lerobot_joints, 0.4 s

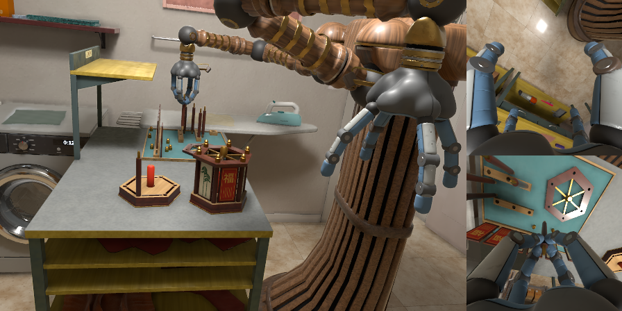R joints 63 93 -84 103 94 -95 -32, 666 -387 226, 0 -1 -100, 31 95 -1, 9, tips 0 -14 178, 14 0 178, 0 14 178, -14 0 178. L joints 10 110 75 126 -115 -90 -49, 202 654 340, 0 0 -100, 0 -100 0, 195, tips 0 110 179, 110 0 179, 0 -110 179, -110 0 179. Torso joints 327. Base. Camera 511 1218 544, -6 -94 -33, -99 2 10
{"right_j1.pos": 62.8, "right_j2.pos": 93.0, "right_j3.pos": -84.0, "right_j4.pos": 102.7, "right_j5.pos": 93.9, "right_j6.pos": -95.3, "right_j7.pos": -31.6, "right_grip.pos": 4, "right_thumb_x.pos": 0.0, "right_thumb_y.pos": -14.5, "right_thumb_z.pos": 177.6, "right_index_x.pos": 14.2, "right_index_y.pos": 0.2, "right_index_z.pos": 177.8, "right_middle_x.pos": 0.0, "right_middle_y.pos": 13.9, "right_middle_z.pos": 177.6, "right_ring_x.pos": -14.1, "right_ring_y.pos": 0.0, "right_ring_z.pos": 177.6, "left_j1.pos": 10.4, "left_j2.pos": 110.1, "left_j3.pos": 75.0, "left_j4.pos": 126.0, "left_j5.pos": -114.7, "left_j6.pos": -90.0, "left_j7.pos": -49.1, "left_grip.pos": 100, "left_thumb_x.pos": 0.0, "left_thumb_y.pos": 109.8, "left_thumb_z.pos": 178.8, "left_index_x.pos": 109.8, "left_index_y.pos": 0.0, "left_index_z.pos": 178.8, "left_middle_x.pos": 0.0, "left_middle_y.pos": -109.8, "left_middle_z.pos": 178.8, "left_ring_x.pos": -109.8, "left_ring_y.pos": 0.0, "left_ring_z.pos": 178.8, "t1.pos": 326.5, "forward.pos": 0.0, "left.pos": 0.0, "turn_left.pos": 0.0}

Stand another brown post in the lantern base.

{"right_j1.pos": 54.7, "right_j2.pos": 92.7, "right_j3.pos": -84.6, "right_j4.pos": 106.0, "right_j5.pos": 94.1, "right_j6.pos": -94.4, "right_j7.pos": -20.3, "right_grip.pos": 0, "right_thumb_x.pos": 0.0, "right_thumb_y.pos": 7.2, "right_thumb_z.pos": 163.5, "right_index_x.pos": -17.3, "right_index_y.pos": 0.2, "right_index_z.pos": 155.1, "right_middle_x.pos": 0.0, "right_middle_y.pos": -16.9, "right_middle_z.pos": 154.8, "right_ring_x.pos": 17.5, "right_ring_y.pos": 0.0, "right_ring_z.pos": 155.2, "left_j1.pos": 10.5, "left_j2.pos": 110.0, "left_j3.pos": 75.2, "left_j4.pos": 126.1, "left_j5.pos": -114.5, "left_j6.pos": -89.8, "left_j7.pos": -49.1, "left_grip.pos": 100, "left_thumb_x.pos": 0.0, "left_thumb_y.pos": 109.8, "left_thumb_z.pos": 178.8, "left_index_x.pos": 109.9, "left_index_y.pos": 0.0, "left_index_z.pos": 178.8, "left_middle_x.pos": 0.0, "left_middle_y.pos": -109.9, "left_middle_z.pos": 178.8, "left_ring_x.pos": -109.9, "left_ring_y.pos": 0.0, "left_ring_z.pos": 178.8, "t1.pos": 329.0, "forward.pos": 0.0, "left.pos": 0.0, "turn_left.pos": 0.0}
